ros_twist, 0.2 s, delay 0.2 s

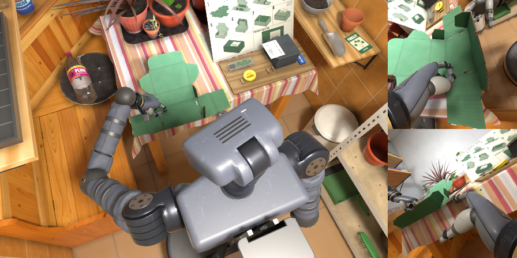R 405 -132 734, 52 84 -12, 80 -44 41, 96, tips 15 -11 123, 23 104 125, 6 105 125, -10 40 66, -21 39 60. L 526 108 782, -5 16 -99, -31 93 17, 0, tips 33 -78 94, 29 -110 121, 6 -40 64, -10 -38 59, -22 -37 55. Base. Camera -84 161 1880, 40 -16 -90, -38 -93 0

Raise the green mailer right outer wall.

right_twist: {linear: {x: 0.041, y: -0.025, z: 0.042}, angular: {x: -0.81, y: -0.62, z: 0.65}}
right_gripper: {position: 0.076}
right_thumb: {thumb_x: 0.003, thumb_y: 0.073, thumb_z: 0.014}
right_index: {index_x: -0.002, index_y: -0.035, index_z: 0.008}
right_middle: {middle_x: 0.000, middle_y: -0.035, middle_z: 0.005}
right_ring: {ring_x: -0.001, ring_y: 0.002, ring_z: -0.008}
right_little: {little_x: 0.000, little_y: 0.000, little_z: -0.008}
left_twist: {linear: {x: 0.000, y: 0.000, z: 0.000}, angular: {x: 0.00, y: 0.00, z: 0.00}}
left_gripper: {position: 0.000}
left_thumb: {thumb_x: 0.000, thumb_y: 0.000, thumb_z: 0.000}
left_index: {index_x: 0.000, index_y: 0.000, index_z: 0.000}
left_middle: {middle_x: 0.000, middle_y: 0.000, middle_z: 0.000}
left_ring: {ring_x: 0.000, ring_y: 0.000, ring_z: 0.000}
left_little: {little_x: 0.000, little_y: 0.000, little_z: 0.000}
cmd_vel: {linear: {x: 0.000, y: 0.000}, angular: {z: 0.00}}
